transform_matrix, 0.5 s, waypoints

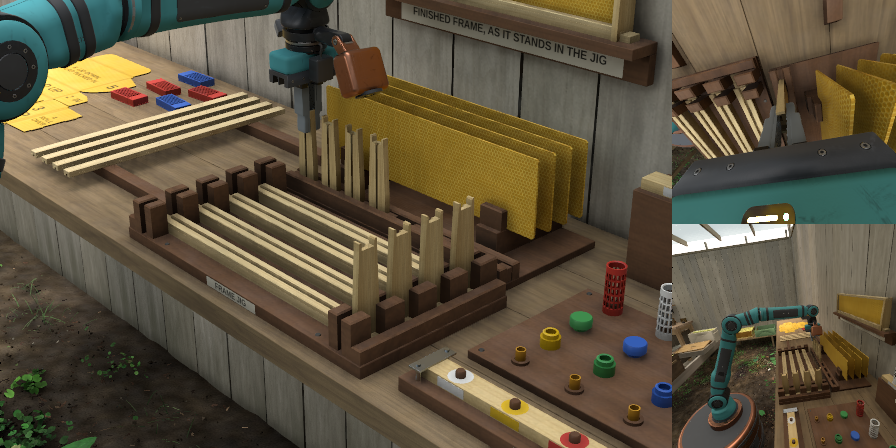R 851 -104 947, 0 0 -100, 95 -30 0, 9. Base. Camera -499 -1037 1550, 76 50 -43, 54 -84 -2
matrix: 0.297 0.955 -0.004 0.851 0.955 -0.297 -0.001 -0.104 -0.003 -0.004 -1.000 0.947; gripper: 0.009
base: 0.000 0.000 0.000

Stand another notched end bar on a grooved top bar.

matrix: 0.189 0.982 0.002 0.838 0.982 -0.189 -0.002 -0.099 -0.002 0.002 -1.000 1.021; gripper: 0.000
